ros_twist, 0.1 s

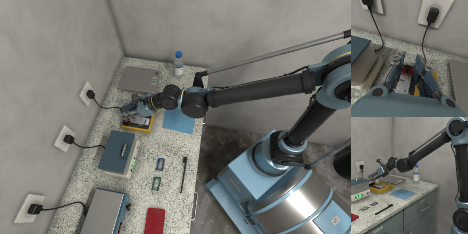R 802 537 106, 51 65 -57, 76 -64 -5, 31. Camera 333 595 843, 38 -28 -88, -57 -82 1

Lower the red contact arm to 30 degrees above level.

twist: {linear: {x: 0.000, y: 0.000, z: 0.000}, angular: {x: 0.00, y: 0.00, z: 0.00}}
gripper: {position: 0.036}
